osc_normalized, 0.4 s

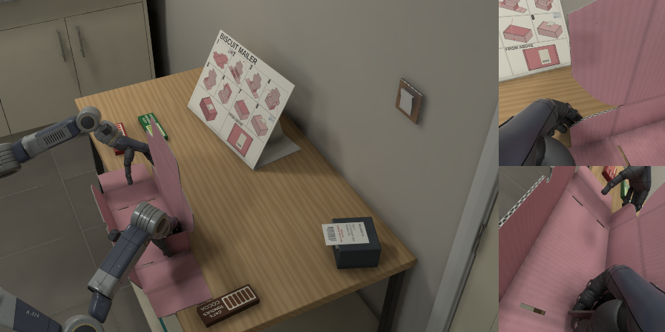R 587 -101 836, 18 -17 -97, 28 95 -12, 7, tips 14 39 124, 20 51 120, 4 71 124, -12 73 122, -28 74 109. L 627 186 864, -1 -57 -82, -100 2 0, 85, tips 15 3 124, 21 -96 125, 4 -97 125, -13 -97 122, -27 -96 107. Base. Camera 299 -1198 2092, 33 68 -65, 90 -44 0

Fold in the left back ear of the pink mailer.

[0.000, 0.000, 0.000, 0.000, 0.000, 0.000, 1.00, 0.000, 0.000, 0.000, 0.000, 0.000, 0.000, 0.000, 0.000, 0.000, 0.000, 0.000, 0.000, 0.000, 0.000, 0.000, -0.041, 0.002, 0.002, 0.000, 0.000, 0.000, -0.50, -0.002, -0.053, 0.001, 0.000, 0.061, 0.000, 0.000, 0.048, 0.002, 0.000, 0.047, 0.000, 0.005, 0.061, 0.023, 0.000, 0.000, 0.000]
